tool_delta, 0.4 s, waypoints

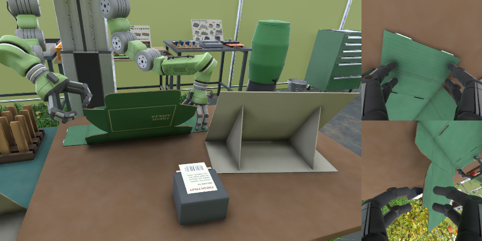R -299 314 655, 73 67 -13, 43 -31 85, 41, tips 18 -28 131, 18 29 131, -18 28 131, -18 -28 131. L 64 465 908, -18 98 -12, 56 0 -83, 107, tips 18 61 147, 18 -62 146, -18 -61 147, -18 60 147. Base. Camera 486, 2 45 89, 100 -3 0

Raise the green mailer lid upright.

R539519555497493502501t500500500i500500501m500501500r500499500 L501498518500497500485t500494501i500529503m500500500r500501499
